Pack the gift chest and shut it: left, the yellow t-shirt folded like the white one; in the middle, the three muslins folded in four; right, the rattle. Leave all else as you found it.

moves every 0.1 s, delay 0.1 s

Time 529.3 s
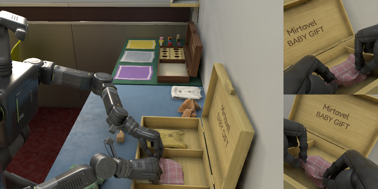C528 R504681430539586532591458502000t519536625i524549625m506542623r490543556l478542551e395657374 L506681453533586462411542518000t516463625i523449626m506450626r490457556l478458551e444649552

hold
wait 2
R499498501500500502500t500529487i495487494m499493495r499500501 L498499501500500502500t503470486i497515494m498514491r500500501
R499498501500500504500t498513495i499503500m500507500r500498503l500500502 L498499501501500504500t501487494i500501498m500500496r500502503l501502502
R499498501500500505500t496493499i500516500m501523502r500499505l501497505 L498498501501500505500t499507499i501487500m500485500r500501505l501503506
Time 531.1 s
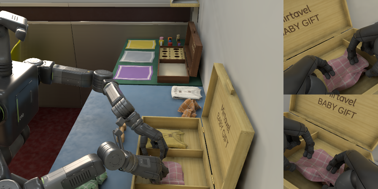C528 R502681430516593532598482502034t515523624i523571625m506571625r490540566l478539559e401651376 L504681453511593465404518519034t515477624i523429626m507429626r490460566l479461559e445643549

hold
hold
R499497500500500501500 L499497502500500501500e500495499
R498494500500500503500 L498495502500500503500
R496490501500500505500 L497491502501500505500
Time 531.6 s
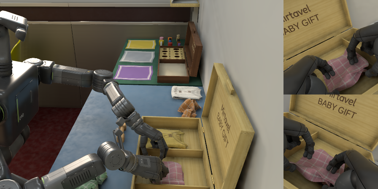C528 R502680430515593533599483502034t515523624i523571625m506571625r490540566l478539559e402650377 L504680453509593465403517519034t515477624i523429626m507429626r490460566l479461559e445642549

R494489501499500506500 L495489502501500506500
R494486500499500505500 L494485503501500505500
R493484500500500504500 L493484503501500505500
R492482499500500504500 L493483504501500504500
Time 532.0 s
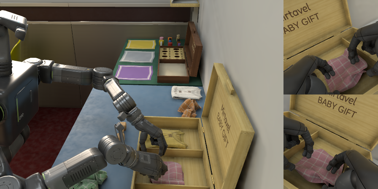C528 R500676430508594532600491502034t515523624i523571625m506571625r490540566l478539559e403647377 L502676454502594467402509520034t515477624i523429626m507429626r490460566l479461559e445638548

R493481499500500504500 L493482504501500503500
R495482499500500503500 L495481505500500503500
R496482498500500502500 L496482505500500503500
R496482497500500503500 L497483505501500503500
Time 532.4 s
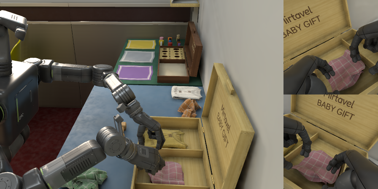C528 R498670429504594533600495502034t515523624i523571625m506571625r490540566l478539559e404644376 L500669455498594467402505520034t515477624i523429626m507429626r490460566l479461559e446636549

R496481497 L497482504501500502500
R497483498500500502500 L498483504500500502500e501489500
R498486498499500502500 L498486505
R499490499 L499489505500500501500
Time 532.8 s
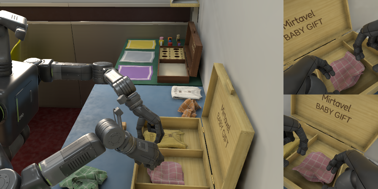C528 R496662428500595533600499502034t515523624i523571625m506571625r490540566l478539559e405641376 L499662457494595468402501520034t515477624i523429626m507429626r490460566l479461559e446631550

R499492500 L499492503
R499495500
R499497500
hold
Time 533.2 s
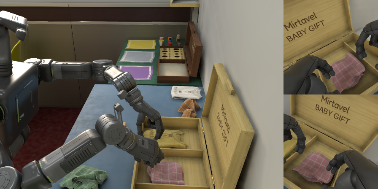C528 R496660427500595532600500502034t515523624i523571625m506571625r490540566l478539559e405640377 L499660458494595468402500520034t515477624i523429626m507429626r490460566l479461559e446630550

hold
R497498501 L497498504501501500500
R493497501499500501500 L494496507502502500500
R489495501497500502500 L490494512503503500500
R485493501495500502500 L487493516504504501500
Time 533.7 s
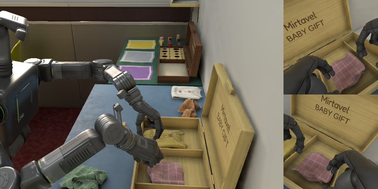C528 R494659427499595531600501502034t515523624i523571625m506571625r490540566l478539559e405639376 L497659459493595470402500522034t515477624i523429626m507429626r490460566l479461559e446629552

R482491502495500502500 L484492520506505501500
R479490502494500502500 L482490523507506501500
R478490501494500503500 L480490523507507500500
R478490501494500503500 L480490524507507501500
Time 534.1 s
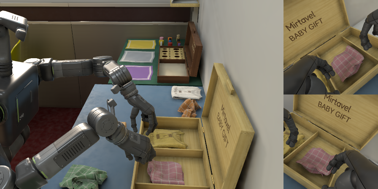C528 R487656427496597523600504502033t515523624i523571625m506571625r490540566l478539559e402636374 L490656468490597479404497529034t515477624i523429626m507429626r490460566l479461559e446626559

R478491502494499503500 L481491524507507501500e497490518
R479491502493499503500 L481490523506507501500
R481491501494500503500 L483491520506506501500
R484493501495500502500 L485493517505505501500
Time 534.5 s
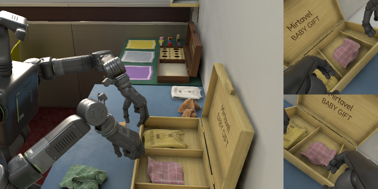C528 R479653427492598516600507502033t515523624i523571625m506571625r490540566l478539559e401634373 L483653476488599488407493537034t515477624i523429626m507429626r490460566l479461559e444623566

R488494500497500502500 L489494513504504501500
R491496501498500502500 L492496509503503500500
hold
L498499503
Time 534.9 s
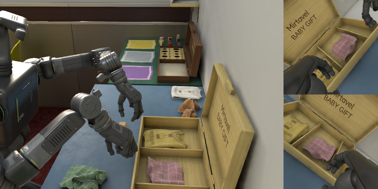C528 R473651426490599510599510501033t515523624i523571625m506571625r490540566l478539559e400632372 L478651482487599495410490542034t515477624i523429626m507429626r490460566l479461559e444621569

hold
hold
B499500500
B492496500
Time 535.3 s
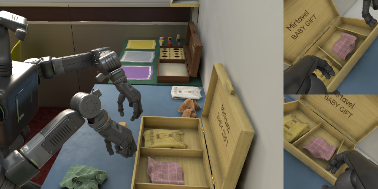C528 R473651426489599510599511501033t515523624i523571625m506571625r490540566l478539559e400632372 L478651483487599495410490542034t515477624i523429626m507429626r490460566l479461559e443621570

B479490500
B465484501
B455480501
B451478501
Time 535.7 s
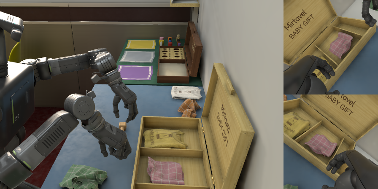C528 R466652424489599510599511501033t515523624i523571625m506571625r490540566l478539559e392632369 L471652480486599495410490542034t515477624i523429626m507429626r490460566l479461559e435621567

B452479501
L504502501500500501500 B459482501
B471487500
B486493500
